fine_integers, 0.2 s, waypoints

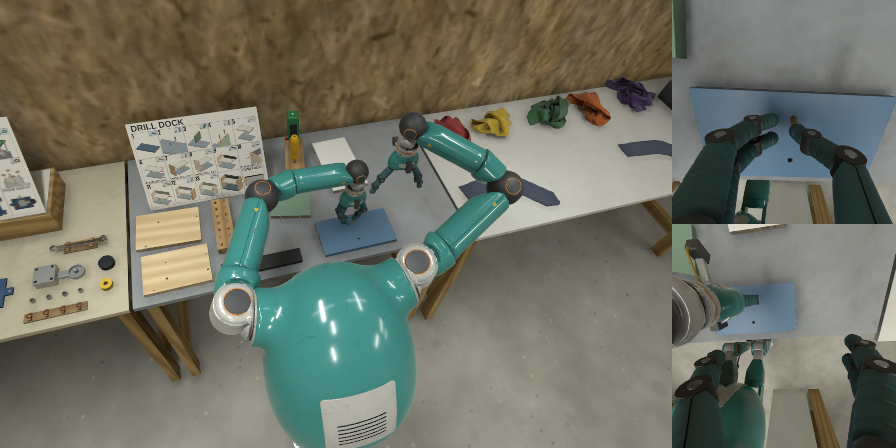R 383 -297 253, 0 1 -100, 0 -100 -1, 126, tips 0 -75 146, 12 74 147, -12 74 147. L 437 -186 51, 0 -1 -100, 1 -100 1, 11, tips 0 14 145, 12 -14 147, -12 -13 147. Base. Camera -375 184 1235, 55 -22 -81, -28 -96 7
38338,-29699,25345,-31340,-71,51,12610,0,-7489,14558,1152,7363,14674,-1151,7363,14674,43657,-18628,5094,31313,102,13,1069,0,1424,14462,1152,-1365,14660,-1152,-1344,14664,0,0,0

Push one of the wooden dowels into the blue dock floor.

38455,-29801,25310,-31344,131,79,12610,0,-7487,14560,1151,7361,14675,-1152,7361,14675,43724,-18410,3613,31416,-6,-7,1227,0,1568,14586,1152,-1287,14676,-1152,-1285,14590,-2,-58,-9
